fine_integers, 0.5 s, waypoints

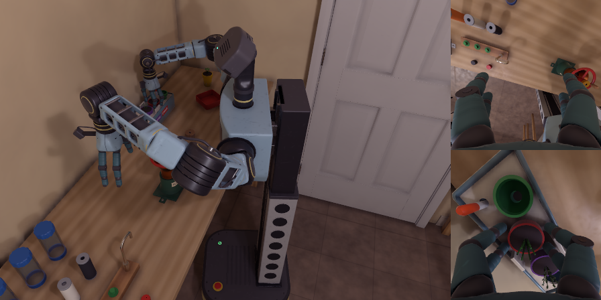R 464 -450 931, 0 0 -100, -66 75 0, 57, tips 19 -37 131, 19 36 131, -19 37 131, -19 -36 131. L 402 252 1195, 0 0 -100, 0 -100 0, 112, tips 19 66 131, 19 -66 131, -19 -66 131, -19 66 131. Base. Camera 85 948 1890, 2 -74 -67, -100 -3 1
46426,-44986,93055,-11084,29370,51,5694,1907,-3691,13066,1857,3624,13096,-1857,3656,13104,-1857,-3645,13108,40242,25166,119520,-31413,-13,27,11170,1856,6611,13104,1857,-6614,13101,-1857,-6613,13101,-1857,6613,13101,0,0,0

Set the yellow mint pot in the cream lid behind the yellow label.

45996,-46180,98335,-11472,29243,68,5675,1905,-3646,13143,1857,3731,13096,-1857,3760,13104,-1857,-3751,13108,40252,25168,119516,-31415,-13,32,11170,1856,6611,13104,1857,-6614,13101,-1857,-6613,13101,-1857,6613,13101,-4,3,-1
